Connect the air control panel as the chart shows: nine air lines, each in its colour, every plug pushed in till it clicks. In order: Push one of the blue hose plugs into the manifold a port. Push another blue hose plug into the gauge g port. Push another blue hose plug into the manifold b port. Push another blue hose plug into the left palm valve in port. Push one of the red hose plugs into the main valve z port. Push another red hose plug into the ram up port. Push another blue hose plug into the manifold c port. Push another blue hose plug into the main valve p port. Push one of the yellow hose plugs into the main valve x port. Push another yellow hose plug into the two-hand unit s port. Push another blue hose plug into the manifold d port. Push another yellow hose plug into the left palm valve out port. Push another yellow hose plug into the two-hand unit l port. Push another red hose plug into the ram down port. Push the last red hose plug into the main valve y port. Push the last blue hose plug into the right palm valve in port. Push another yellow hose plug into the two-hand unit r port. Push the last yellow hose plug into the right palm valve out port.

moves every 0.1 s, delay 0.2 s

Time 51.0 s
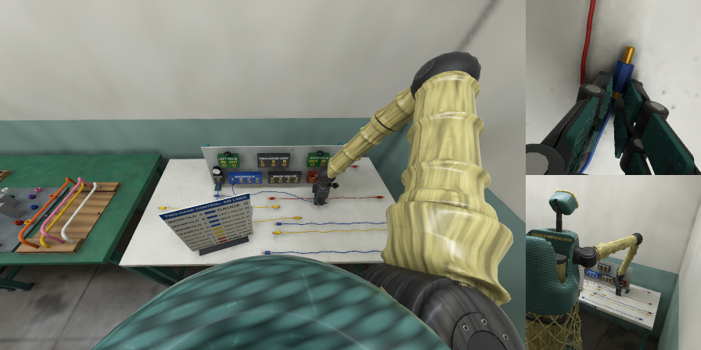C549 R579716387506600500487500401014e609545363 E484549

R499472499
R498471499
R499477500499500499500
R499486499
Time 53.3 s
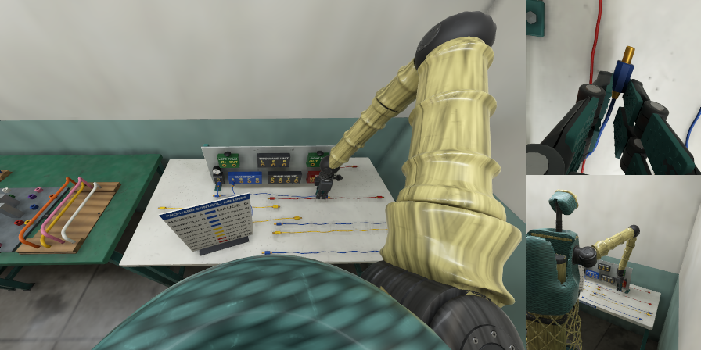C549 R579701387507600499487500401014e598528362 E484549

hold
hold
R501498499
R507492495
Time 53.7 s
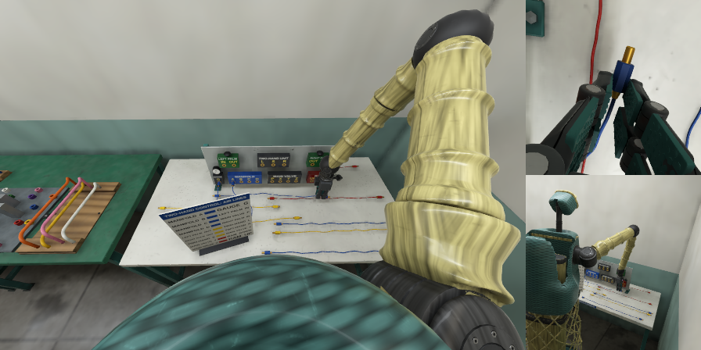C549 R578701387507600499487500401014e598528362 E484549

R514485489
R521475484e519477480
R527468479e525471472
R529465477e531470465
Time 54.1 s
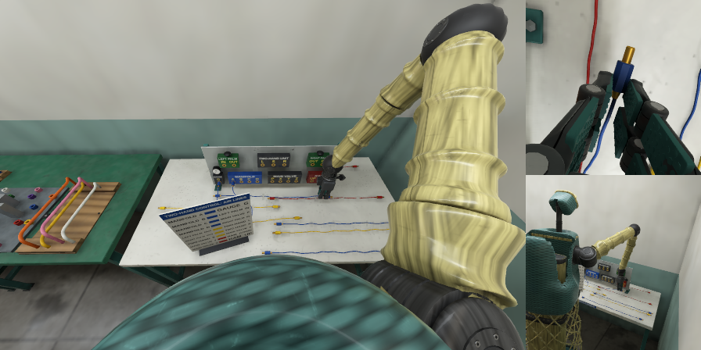C549 R583696384507600499487500401014e604522356 E484549

R531465476e533471461
R532464476e533471457
R533464476e532472453
R532464476e527472453
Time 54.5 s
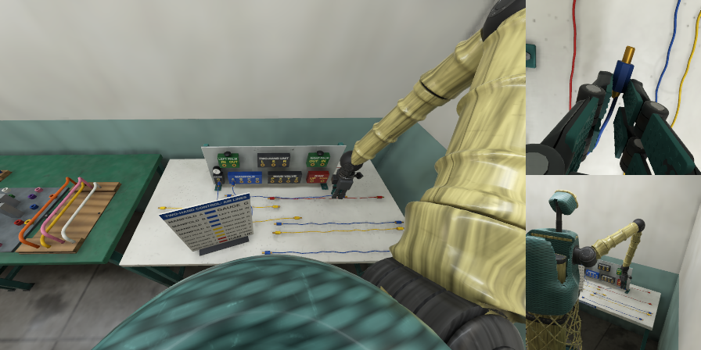C549 R597681374507600500487501401014e618508339 E484549

R531464476e512469458
R531464477e509470458
R529466478e507472458
R522470480499500500500e494472470
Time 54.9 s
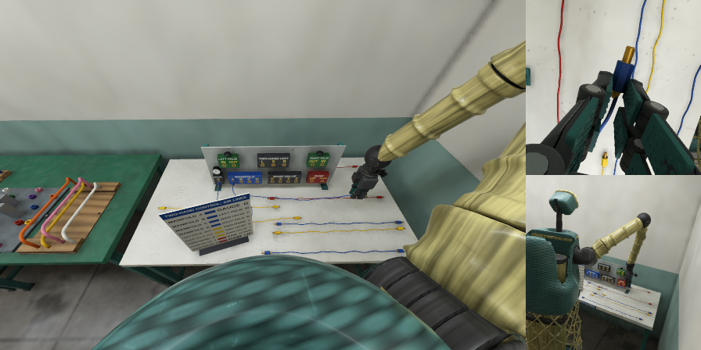C549 R611665364507600500487501401014e626495319 E484549

R512475484e483474482
R492483490e478480496
R475492495
R461502501
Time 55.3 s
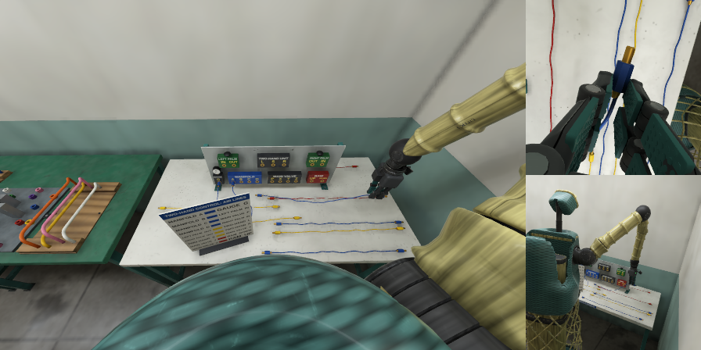C549 R618653356506600499487500401014e621484310 E484549

R452509505e454498539
R449512507e446500543
R448512507501499500500e447503538
R449511506501493501500e450505533
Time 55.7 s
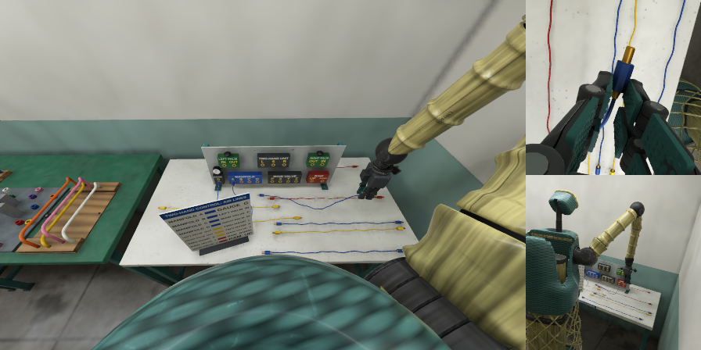C549 R601655356507600499487499401014e600482325 E484549

R451511506500486501500e450506529
R453511507500483501500e450507525
R454511507500482501500e448508521
R454510507501481501500e447508518
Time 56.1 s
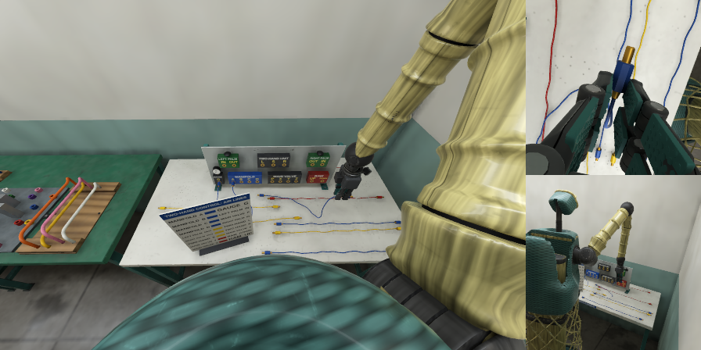C549 R579660359508600500501499400014e576485340 E484549

R454510506501481501500e446509515
R454510505500482501500e446510512
R454511506500482501500e448511509
R455511507500481500500e451511506
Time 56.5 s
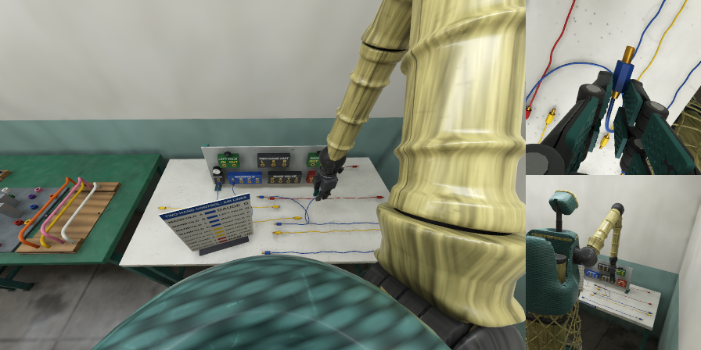C549 R559665362507600502529500404014e551489346 E484549

R455511506500481500500e455511503
R455510506501482501500e459511502
R455510506501482501500e463511501
R454510506500482501500e469511501
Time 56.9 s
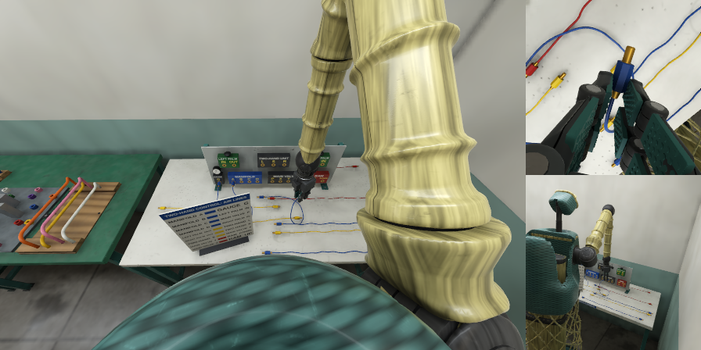C549 R539670364507600503555499417014e530494348 E484549

R454511506500482501500e474512502
R455511507500481501500e482512504
R455511506500481500500e489513506
R455511506500482500500e497514510
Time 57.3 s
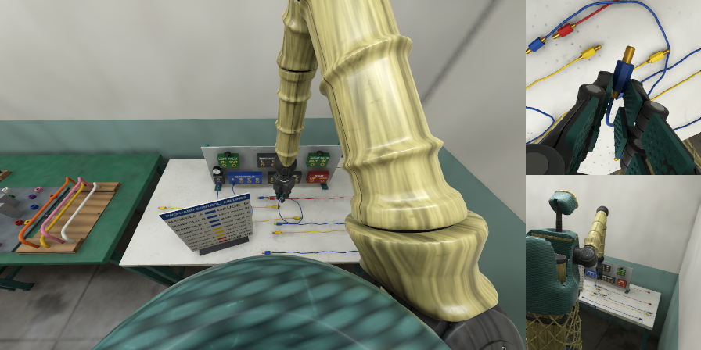C549 R518675367505600505576500436014e520499350 E484549

R456510506500483501500e504515513
R459510506500484501500e503516513
R463509505500485501500e499516510
R464509505500485501500e497516509
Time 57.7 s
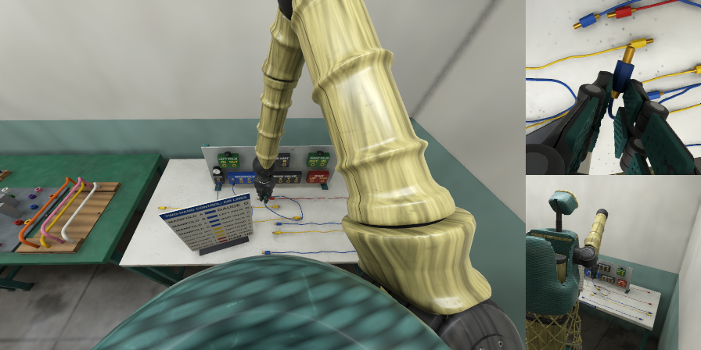C549 R499680369503600506591499459014e520507355 E484549

R464510505500485500500e497518510
R463512509501484500500e497522512
R465515512501484501500e498525514
R473516515500486501500e501525514
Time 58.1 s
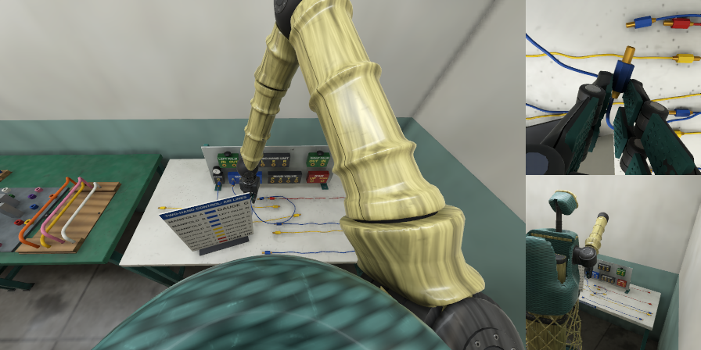C549 R482685372502600506598499481014e520515361 E484549

R483515516500489501500
R492512514500494501500
R498509510
R500504505
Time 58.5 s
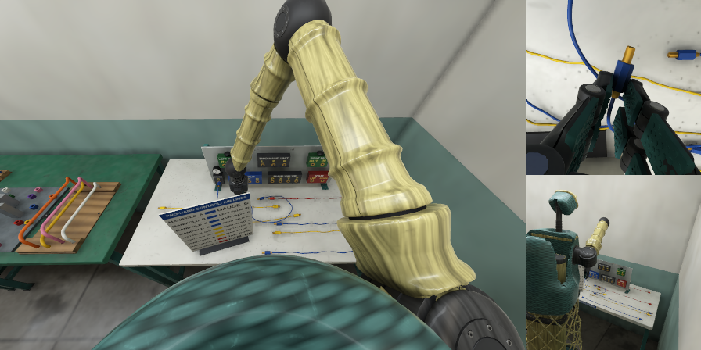C549 R472692378500600506600500501014e522526366 E484549

R499501502501500500500
R499499500
hold
hold
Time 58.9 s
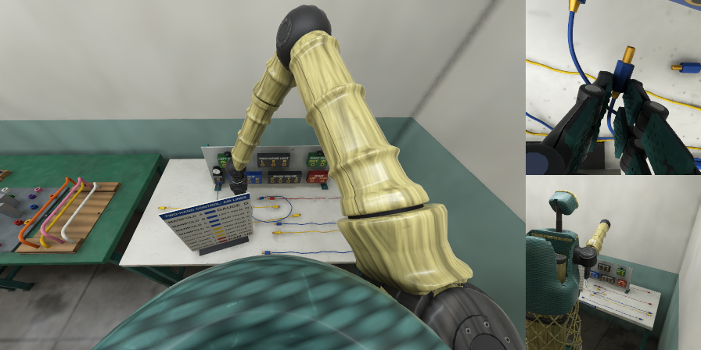C549 R471694380500600507600500501014e521527367 E484549

hold
R501500500
hold
hold
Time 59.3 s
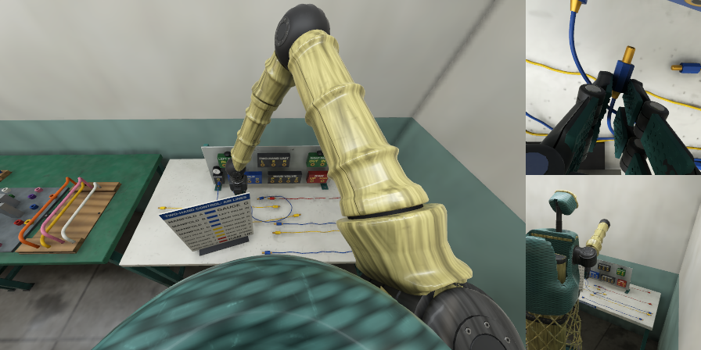C549 R471693380500600507600500501014e521527367 E484549

R498499508499500500500
R496499516
R496499519498500500500
R497499518
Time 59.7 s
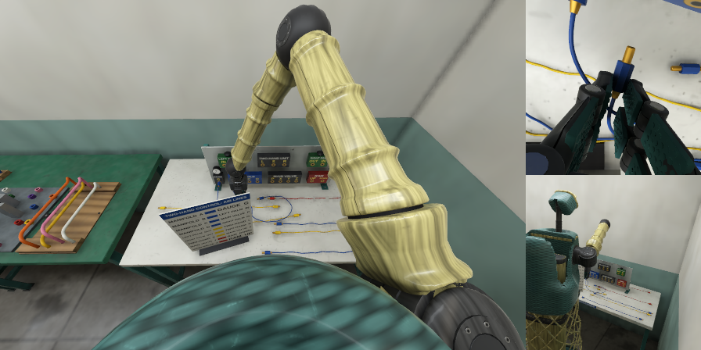C549 R471693383500600506600500501014e526529369 E484549

R498499514e507506504
R499499511
R499499509
R500500508
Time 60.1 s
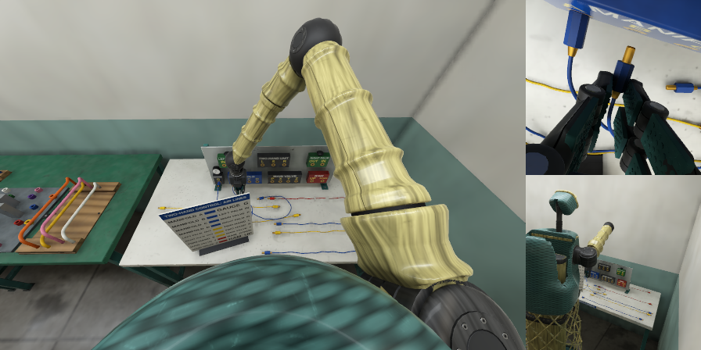C549 R470693390500600505600500501014e531533371 E484549

R500500507
R500500506
hold
hold
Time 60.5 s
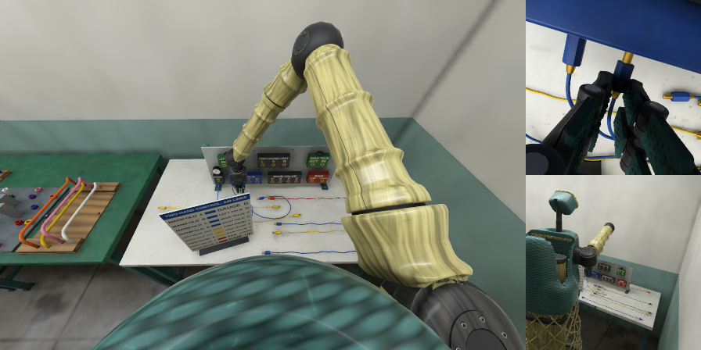C549 R469693393500600505600500502014e533535372 E484549

hold
R500501505506500500500
R500501506510500500500
R499499506
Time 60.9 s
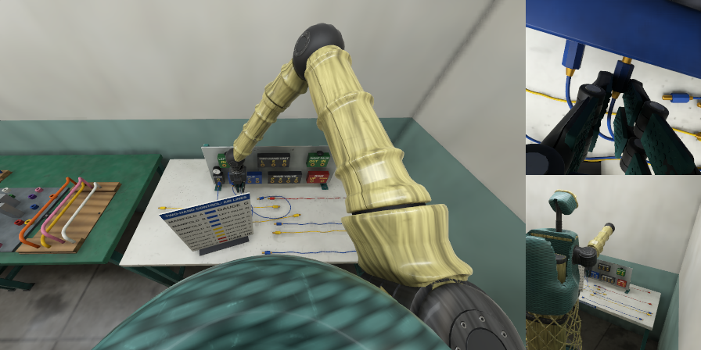C549 R469693394499600508600501502014e529533371 E484549

R500497509
R500497511502500500500e495496497
R500498513
R499498511503500500500
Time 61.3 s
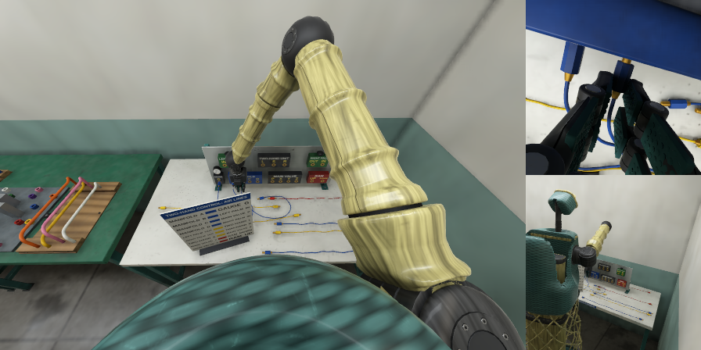C549 R469693395500599511600500502014e525531370 E484549

hold
R500498505
R500498502
R500498500
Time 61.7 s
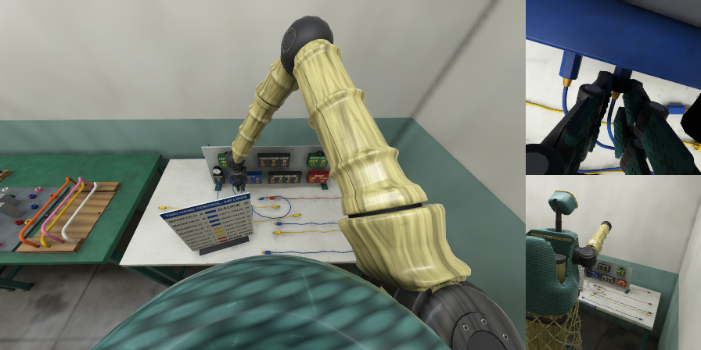C549 R469693396500599512600500502014e525531370 E484549

R499498498
hold
R500498498
R499498498
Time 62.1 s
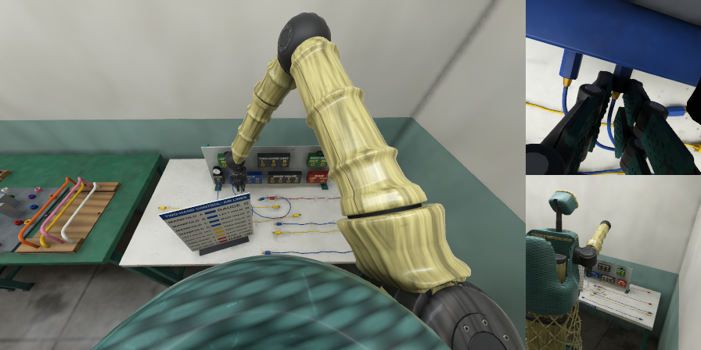C549 R469693395500599513600500502014e523530368 E484549

hold
R499498498500500500516
hold
hold
R500499499501500500500
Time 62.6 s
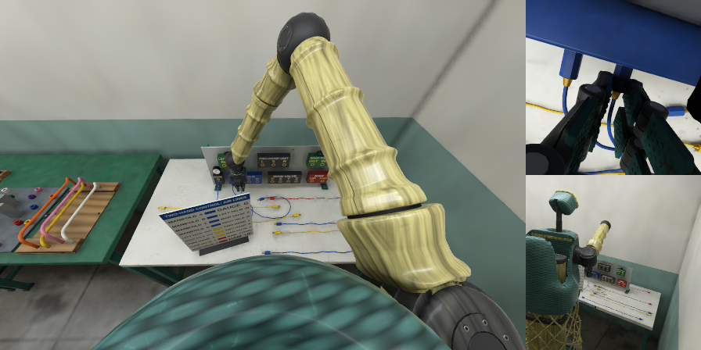C549 R469693395500599513600500501019e523530368 E484549

R501499499
R502492495
R503485490500499500500
R508484486500495500500
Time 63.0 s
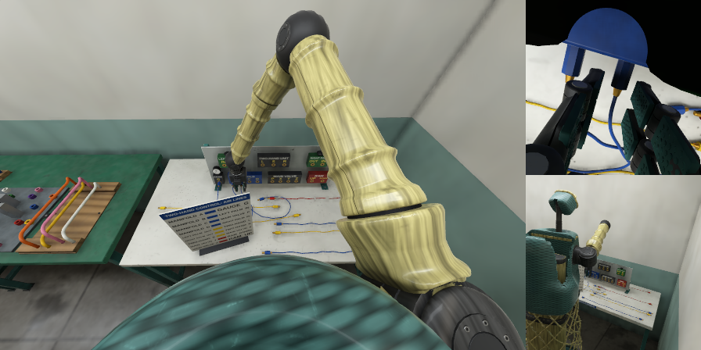C549 R470692394500599514600500502030e523528367 E484549

R513489483499491500500e505484494
R515495484499487500500e507488496
R515499486499484500500
R515501487499483499500
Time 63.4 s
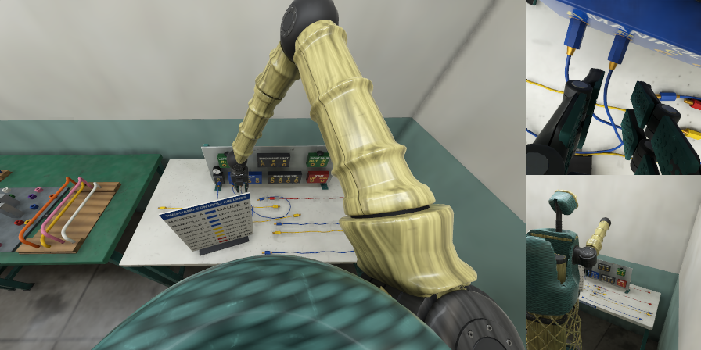C549 R474687388498599513599500512030e525521365 E484549

R516501488499482499500
R516503488499482500500e509498501
R516504488499482500500e506498500
R516505487499482499500e507499501
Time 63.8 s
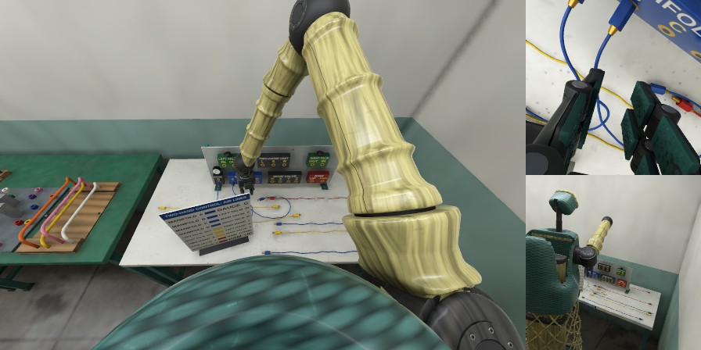C549 R481687382495599511593500538030e530519365 E484549

R517505489500482499500e508500501
R517505489500482500500
R517505489499483500500
R517505491499483499500
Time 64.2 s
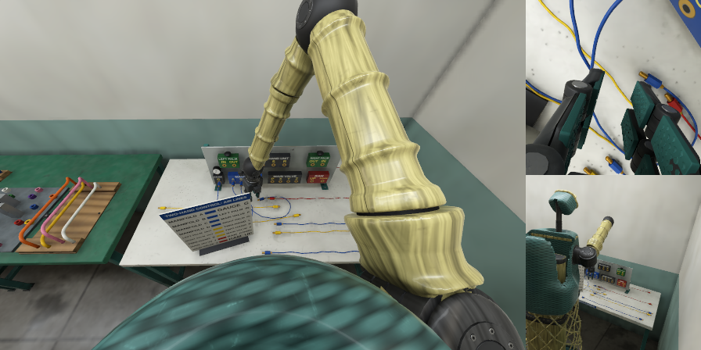C549 R488689377493599509578500562030e533519365 E484549

R517506494500482499500
R518507497499482499500e497501500
R518508501499482499500e484499497
R515507509500482499500
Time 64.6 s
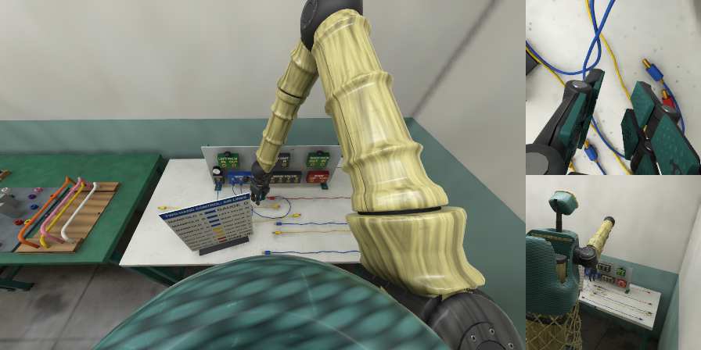C549 R496692374492599506559500581030e534519366 E484549

R510506514500482499500e436499483
R505505518500482499500e435503482
R503504518500483498500e450508486
R503505519500483499500e465510491
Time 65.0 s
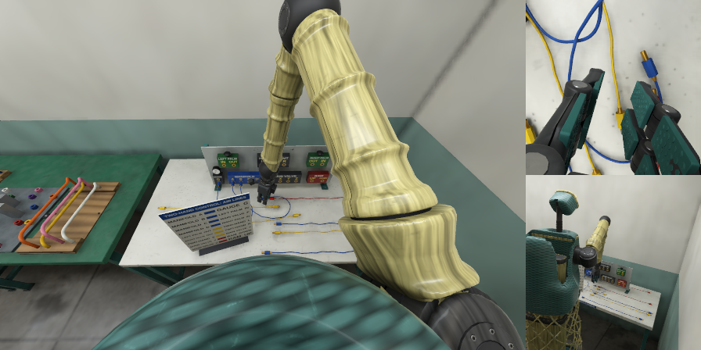C549 R502695379491600503534501594030e512519360 E484549

R504506519500482499500e476512496
R502506519501482499500e485512499
R500506517501484499500e492512502
R500507513500487499500e495511503
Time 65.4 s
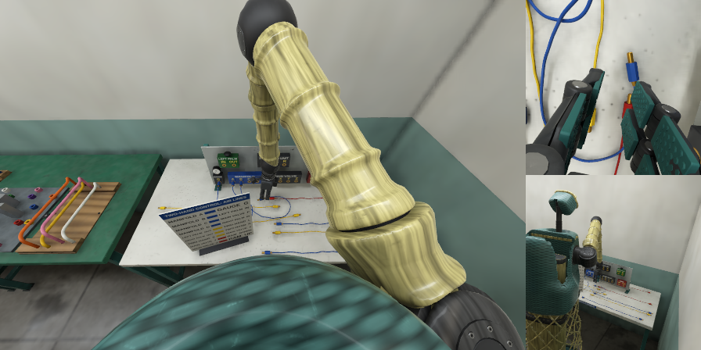C549 R503698387492600500507500600030e500524358 E484549

R501507510500489499500e498510504
R502508506501492500500e500509504
R502508503501496500500e504507505
hold
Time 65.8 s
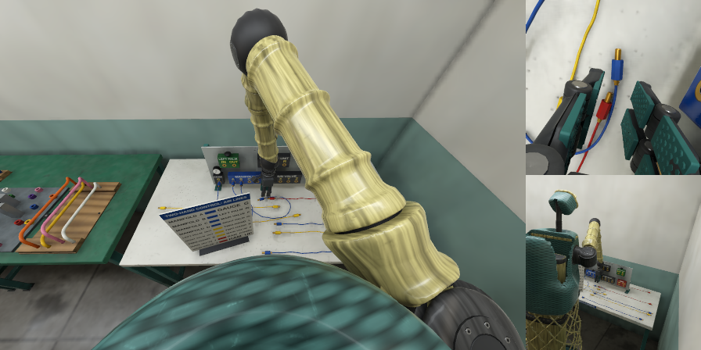C549 R504701392493600498487501599030e498529359 E484549

R500501500
hold
hold
hold
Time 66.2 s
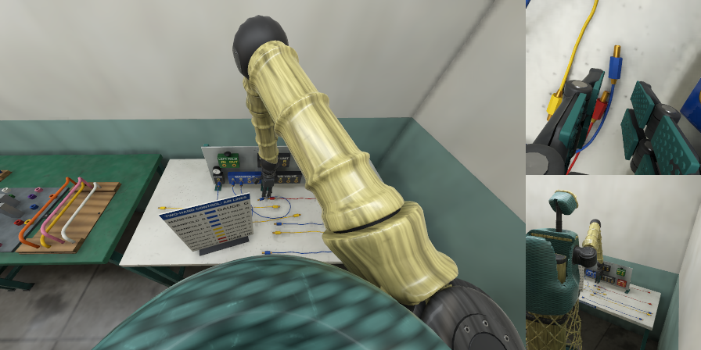C549 R504703393493600499485500599030e499530360 E484549

hold
R496505498500499498500
R491511496500498497500
R488517495501497496500
R489520496501497496500
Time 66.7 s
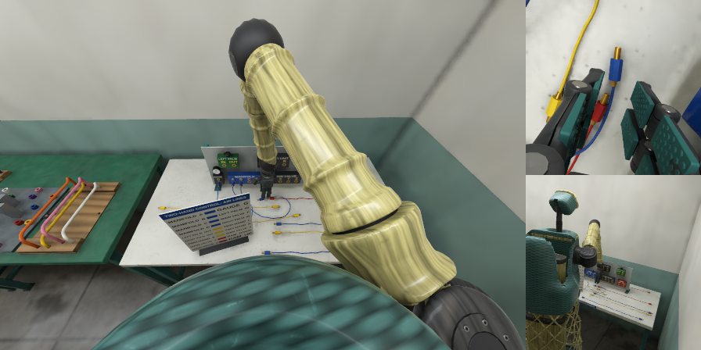C549 R502705392496600499484501599030e494533359 E484549

R494521497501498497500
R498520499
R500515500e497514503
R500510500500500500491e498509502
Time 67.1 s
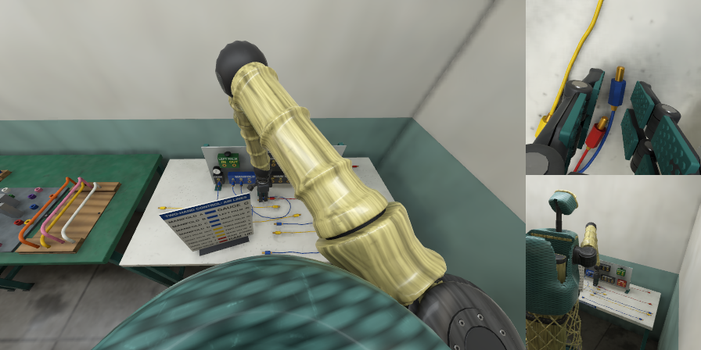C549 R499714391500600500481500598030e489541359 E484549

R501505500
R505502501
R508502503
R512501504
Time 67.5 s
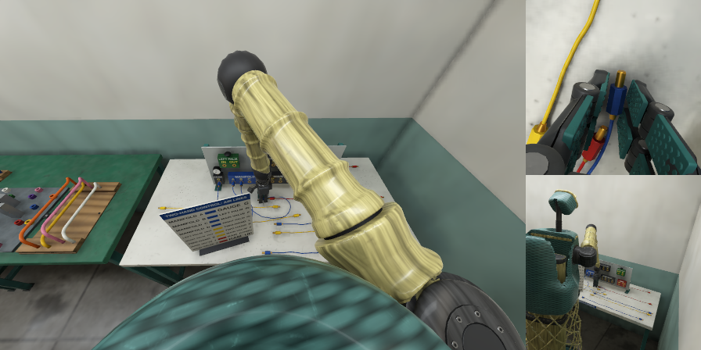C549 R500717391500600500481500598021e490544360 E484549

R512501504
R510501503
R506501502
hold
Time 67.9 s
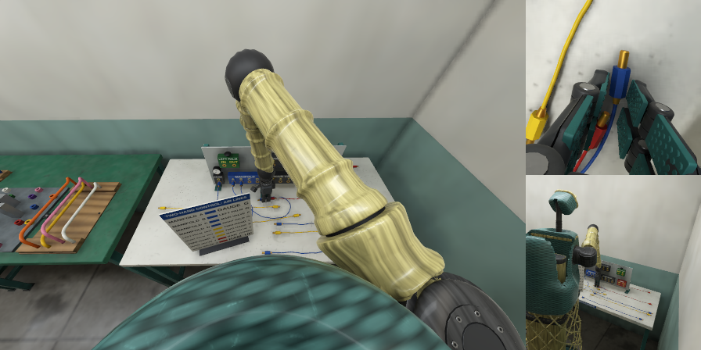C549 R504717393500600500481500598021e493544362 E484549

hold
hold
R499499499499499504500
R498497499499498507479
R500497500
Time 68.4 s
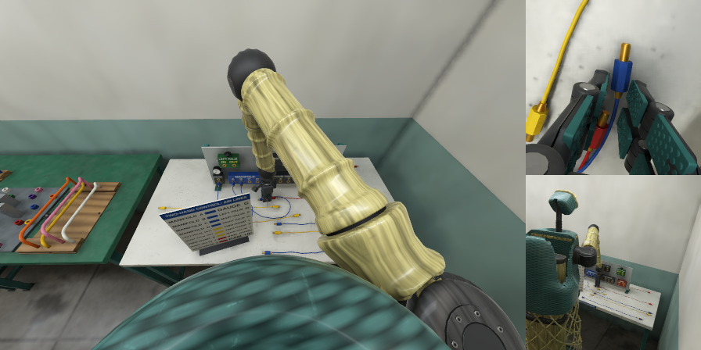C549 R505717393499600500480500598021e498543364 E484549

R500498500
R498499500499500501500
hold
hold
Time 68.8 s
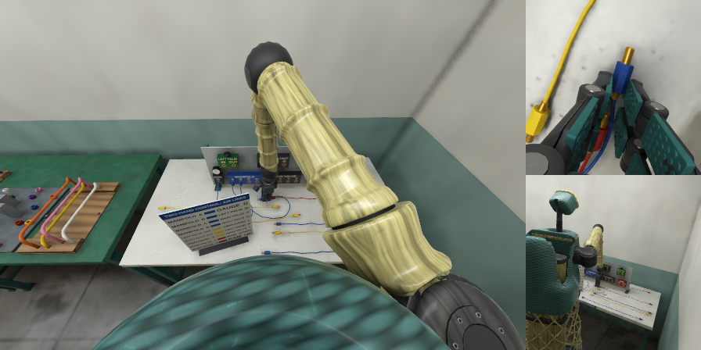C549 R504716392494600499479499598014e505541367 E484549

hold
R500491500
R500482499e494484492
R501475497499501500500e490479488
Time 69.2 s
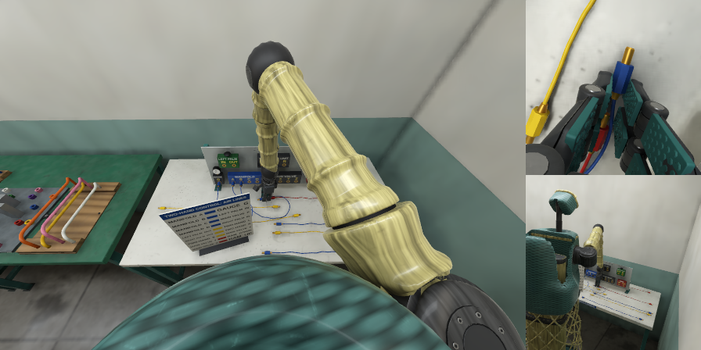C549 R504716392493600499479500598014e505540366 E484549

R502473494500504500500e493476488
R505469489500509500500e500471488
R508468483499514500500
R512471473499516500500
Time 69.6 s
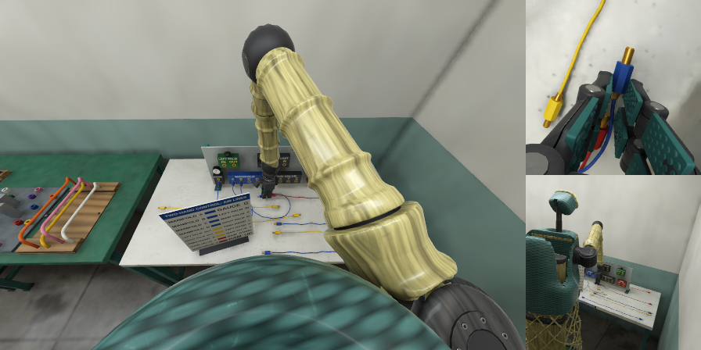C549 R505705391493600499484500599014e504529362 E484549

R515478466500517500500
R514487467500515500500e546481505
R513495471499512500500e551492510
R512498474499511500500e561499513
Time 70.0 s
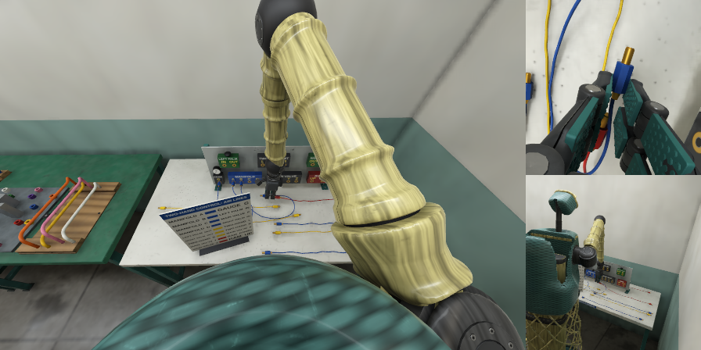C549 R511693379493600502508499600014e521516362 E484549

R513499471499512500500e569505513
R513499467499513500500e565510510
R509500467500513500500e552512507
R499500471500512500500e536514506
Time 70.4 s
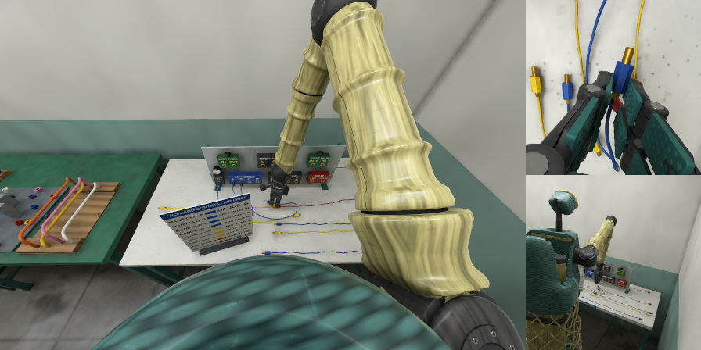C549 R516692366494600502527500596014e550518366 E484549

R485500480500512500500e518513506
R470500495500514500500e493509505
R461500507499516500500e474506503
R457500514499517500500
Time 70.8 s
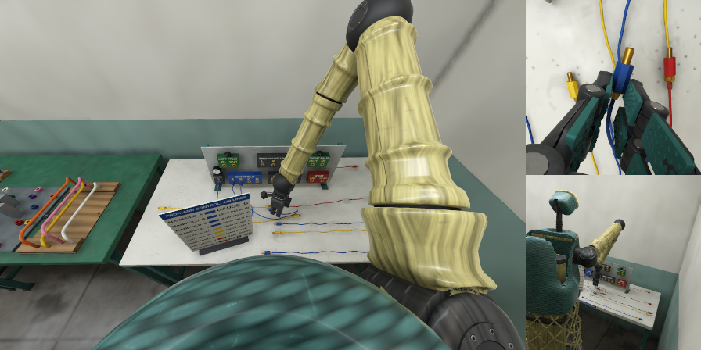C549 R513692355494600503545500589014e558523369 E484549

R455499517500518501500
R455496517501518501500e471502499
R456491517500518500500e474498497
R457485516500518500500
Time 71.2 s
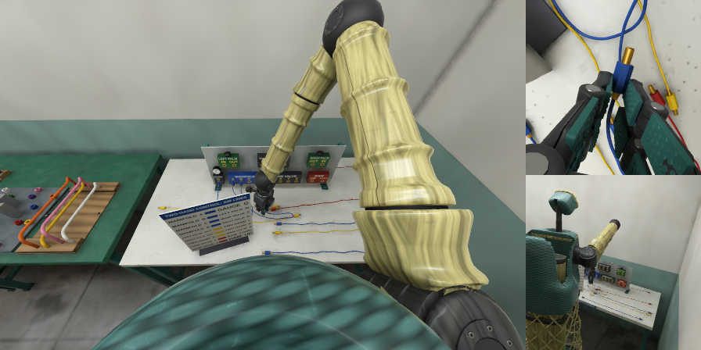C549 R494692362495600504567500574014e543524369 E484549

R460478515500518501500
R465471514501518501500
R470466513501517500500
R473463511500517500500
